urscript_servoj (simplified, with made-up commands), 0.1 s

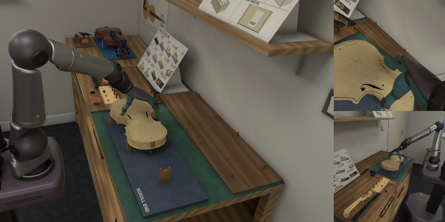R joints 52 15 81 116 -55 36 62, 482 135 134, 3 -1 -100, 100 3 3, 96, tips 15 -23 117, 21 117 117, 4 117 119, -12 118 115, -28 113 96. Torso joints 566. Base. Camera 149 -856 775, 36 78 -52, 92 -38 8
servoj([0.8997, 0.2539, 1.4167, 2.0294, -0.9551, 0.6282, 1.0746])
rq_move(0)
set_thumb([0.015, -0.023, 0.117])
set_index([0.021, 0.117, 0.117])
set_middle([0.004, 0.117, 0.119])
set_ring([-0.012, 0.118, 0.115])
set_little([-0.028, 0.113, 0.096])
set_torso([0.566])
set_base([0.000, 0.000, 0.0000])

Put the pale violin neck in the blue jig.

servoj([0.9147, 0.2509, 1.4313, 2.0235, -0.9399, 0.6340, 1.0583])
set_thumb([0.015, -0.024, 0.117])
set_middle([0.004, 0.118, 0.119])
set_little([-0.028, 0.115, 0.095])
